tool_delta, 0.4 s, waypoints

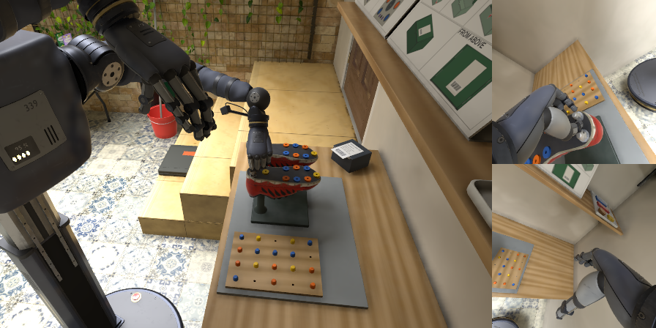R -105 230 415, 0 100 0, 89 0 -45, 96, tips 15 -12 123, 21 106 124, 4 106 125, -13 107 122, -28 104 102. L 24 627 775, 0 100 1, 0 -1 100, 11, tips 15 -29 124, 16 -66 125, 7 -44 68, -10 -40 62, -22 -40 55. Base. Camera 843, 0 61 79, 100 0 0

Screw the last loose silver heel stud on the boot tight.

R500500501500500500500 L500498500500500409501t500501500i500501500m500500502r500500504l500500503 B500500500
